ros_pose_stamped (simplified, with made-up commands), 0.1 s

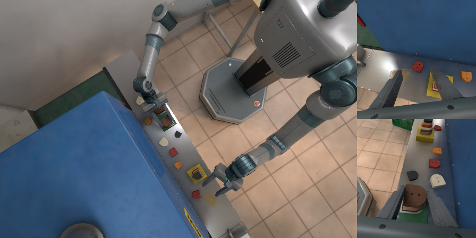R 641 -29 81, 0 69 -72, 100 1 0, 54. L 632 380 162, 64 24 -73, 35 -94 0, 68. Base. Camera 640 79 1143, -6 -8 -100, -84 54 1
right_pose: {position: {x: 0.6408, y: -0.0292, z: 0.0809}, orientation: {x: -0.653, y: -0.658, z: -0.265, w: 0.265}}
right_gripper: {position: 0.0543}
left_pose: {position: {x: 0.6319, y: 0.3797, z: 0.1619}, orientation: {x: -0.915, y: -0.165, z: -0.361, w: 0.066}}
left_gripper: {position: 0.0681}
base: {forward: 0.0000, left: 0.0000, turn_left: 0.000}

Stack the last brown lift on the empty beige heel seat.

right_pose: {position: {x: 0.6404, y: -0.0294, z: 0.0739}, orientation: {x: -0.653, y: -0.658, z: -0.265, w: 0.264}}
right_gripper: {position: 0.0445}
left_pose: {position: {x: 0.6318, y: 0.3796, z: 0.1621}, orientation: {x: -0.915, y: -0.165, z: -0.361, w: 0.067}}
base: {forward: 0.0000, left: 0.0001, turn_left: 0.000}
